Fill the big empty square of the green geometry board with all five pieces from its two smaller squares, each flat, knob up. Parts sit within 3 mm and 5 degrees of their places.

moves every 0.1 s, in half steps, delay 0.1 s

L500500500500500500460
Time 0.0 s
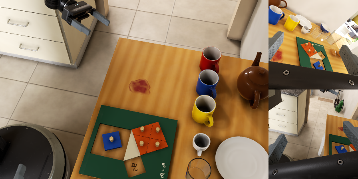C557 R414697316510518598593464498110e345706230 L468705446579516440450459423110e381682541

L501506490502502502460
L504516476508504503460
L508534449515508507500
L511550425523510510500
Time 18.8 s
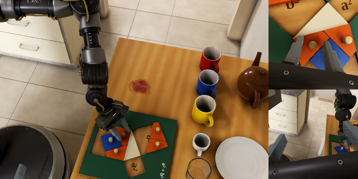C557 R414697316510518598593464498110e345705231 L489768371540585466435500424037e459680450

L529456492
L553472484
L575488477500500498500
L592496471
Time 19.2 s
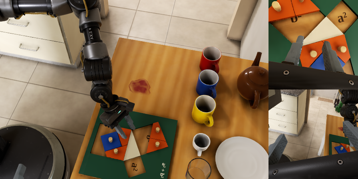C557 R414697316510518598593464498110e345705231 L498762368540585466435500424037e459677448

L600500469498500498500
L600504469
L588508472
L567510479
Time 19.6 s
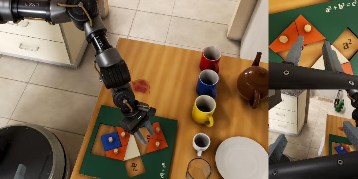C557 R414697316510519598593464498110e345705231 L517763362540585465435499424037e458681437

L541508487500498496500
L520504495
hold
hold
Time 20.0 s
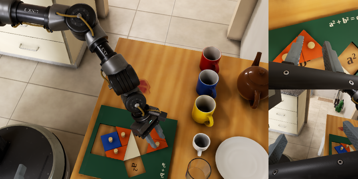C557 R414697316510518598593464498110e345705231 L521764361542584465435500424037e458683432

hold
L500518500
L498536500
L498544500
L500534502
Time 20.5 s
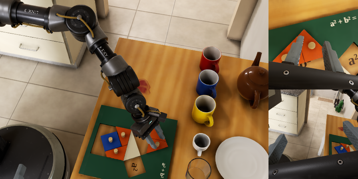C557 R414697316510518598593464498110e345705231 L521768361542584465435500424037e457687431

L500520500
hold
hold
L500500500500502500462
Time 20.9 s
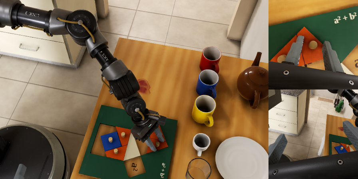C557 R414697316510518598593464498110e345705231 L521771361542584465436500424037e457689431

hold
L500500502
hold
hold
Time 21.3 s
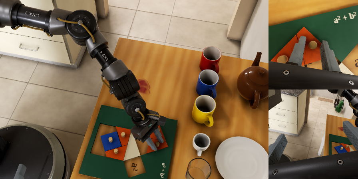C557 R414697316510518598593464498110e345705231 L521772361541584465435500424014e457689431

hold
L500496500
L500486500
L500470500
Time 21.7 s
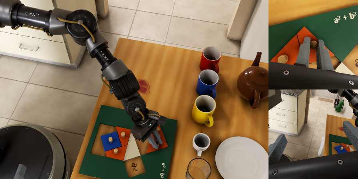C557 R414697316510518598593464498110e345705231 L521771361541584465435500424013e457688431

L494448502e503454514
L482434507
L457442515
L431462523
